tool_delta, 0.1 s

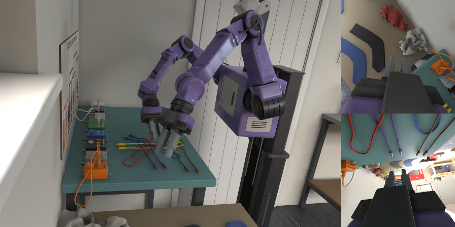R -5 423 1001, 28 68 -67, 93 -1 37, 20. L 19 356 738, -28 84 -47, -85 1 52, 20. Base. Camera 1349, 3 31 95, 99 -11 0

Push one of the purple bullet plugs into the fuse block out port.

R505512507494504492500 L500500500 B500500500
